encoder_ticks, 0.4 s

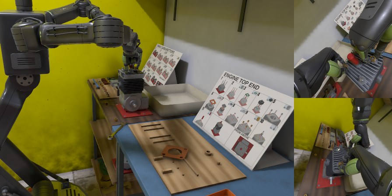R joints 100 42 -106 108 103 -33 -7, 462 -34 238, 1 17 -98, 39 91 17, 1, tips 16 36 124, 16 59 126, 7 45 63, -10 43 56, -22 42 51. L joints 111 31 -117 104 69 -41 60, 530 41 239, 4 -7 -100, -88 48 -7, 1, tips 15 -36 124, 16 -59 126, 7 -45 63, -10 -42 56, -22 -41 51. Torso joints 472. Base. Camera 112 -1225 559, 34 87 -35, 94 -35 4
3189,2528,840,3275,3215,1676,1971,1,16,36,124,16,59,126,7,45,63,-10,43,56,-22,42,51,3306,2398,716,3232,2830,1585,2730,1,15,-36,124,16,-59,126,7,-45,63,-10,-42,56,-22,-41,51,472,0,0,2048

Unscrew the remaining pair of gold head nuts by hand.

3137,2527,902,3228,3327,1617,1779,0,16,47,121,18,44,121,7,45,63,-11,43,56,-22,42,51,3305,2389,723,3246,2787,1540,2821,0,17,-48,120,18,-45,121,7,-45,63,-10,-42,56,-21,-41,51,472,0,0,2048
